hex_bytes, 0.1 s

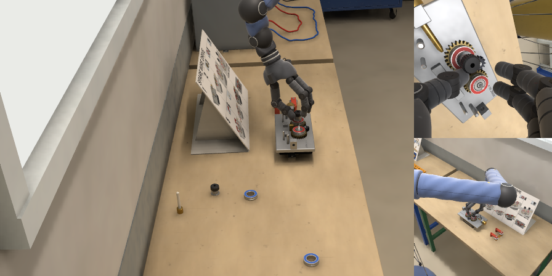R 206 1003 1755, 40 87 -29, 72 -49 -48, 33, tips 0 -31 178, 15 25 178, -15 26 178. Base. Camera 1124, -4 52 85, 100 8 0

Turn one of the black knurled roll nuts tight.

8377E97F1800800800C6A800800800800800800800800800800800800
